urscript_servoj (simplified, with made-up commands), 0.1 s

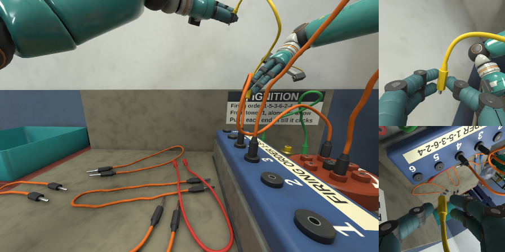R joints 97 56 -74 42 -39 96 36, 587 -225 1086, -13 71 -69, -88 24 41, 23, tips 0 -21 145, 12 19 147, -12 20 147. L joints 90 20 -28 69 82 -35 36, 637 -165 1304, 42 -90 3, -73 -36 -59, 8, tips 0 13 145, 12 -11 147, -12 -13 146. Torso joints 470. Base. Head -4 13. Camera 201 -7 1072, 97 -7 -23, -7 -100 0
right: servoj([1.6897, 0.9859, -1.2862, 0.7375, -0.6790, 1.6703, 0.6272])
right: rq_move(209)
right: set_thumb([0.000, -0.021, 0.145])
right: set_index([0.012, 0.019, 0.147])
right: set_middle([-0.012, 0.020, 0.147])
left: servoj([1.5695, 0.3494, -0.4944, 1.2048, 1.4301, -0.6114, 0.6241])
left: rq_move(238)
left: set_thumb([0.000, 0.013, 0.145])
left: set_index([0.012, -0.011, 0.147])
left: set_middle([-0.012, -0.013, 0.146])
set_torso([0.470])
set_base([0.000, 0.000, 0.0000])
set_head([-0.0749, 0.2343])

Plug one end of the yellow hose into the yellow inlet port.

right: servoj([1.6974, 0.9749, -1.2871, 0.7128, -0.6807, 1.6826, 0.6227])
right: rq_move(223)
right: set_thumb([0.000, -0.017, 0.145])
right: set_index([0.012, 0.015, 0.147])
right: set_middle([-0.012, 0.015, 0.147])
left: rq_move(255)
left: set_thumb([0.000, 0.003, 0.141])
left: set_index([0.012, -0.002, 0.143])
left: set_middle([-0.012, -0.005, 0.143])
set_base([0.000, 0.000, 0.0003])
